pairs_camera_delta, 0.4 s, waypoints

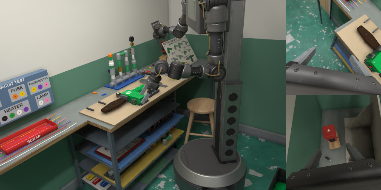R 181 -512 2470, 29 58 76, 90 11 -43, 80. L -1 13 1455, -51 80 33, -5 -41 91, 110. Base. Camera 797, -8 -91 -41

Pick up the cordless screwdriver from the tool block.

R: position x=+8 y=+2 z=+24 rotation rx=+0.0 ry=-0.2 rz=-0.1 | L: position x=+0 y=+0 z=+0 | base forward=+0 left=+0 turn_left=+0.0
